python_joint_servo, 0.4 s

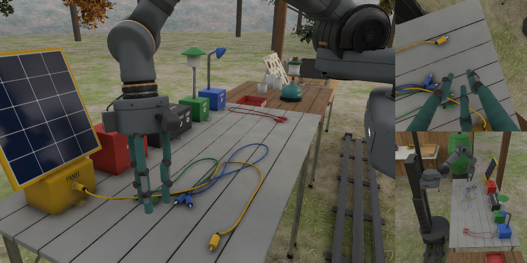R joints 9 -44 49 95 5 46 -12, 506 242 869, -15 13 -98, -34 92 17, 40. Torso joints 789. Base. Camera 215 625 1195, 42 -83 -36, -89 -45 0
arm.servo_j([0.166, -0.768, 0.858, 1.660, 0.091, 0.807, -0.210])
arm.gripper.move(0.040)
torso.move(0.789)
base.move(0.000, 0.000, 0.000)

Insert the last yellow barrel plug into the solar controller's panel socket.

arm.servo_j([0.164, -1.044, 0.717, 1.981, -0.033, 0.552, -0.284])
